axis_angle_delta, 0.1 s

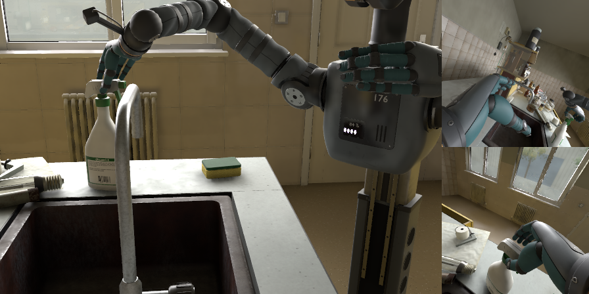R 401 -519 1163, 16 -44 -88, -56 -78 29, 46, tips 15 17 124, 21 77 125, 4 77 125, -13 78 122, -28 79 109. L 361 72 1254, 17 -95 -26, -92 -5 -39, 96, tips 15 12 123, 21 -106 124, 4 -106 125, -13 -107 122, -28 -104 102. Camera 1033 355 1370, -73 -60 -33, -64 77 1

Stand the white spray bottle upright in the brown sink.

right position: 0.1 -0.1 -0.2; rotation: 0.09 -0.79 -0.61 9.0; gripper: 4.6; thumb: 0.0 0.0 0.0; index: 0.0 0.0 0.0; middle: 0.0 0.0 0.0; ring: 0.0 0.0 0.0; little: 0.0 0.1 0.0
left position: 0.0 0.0 0.0; rotation: -0.63 -0.76 -0.14 0.1
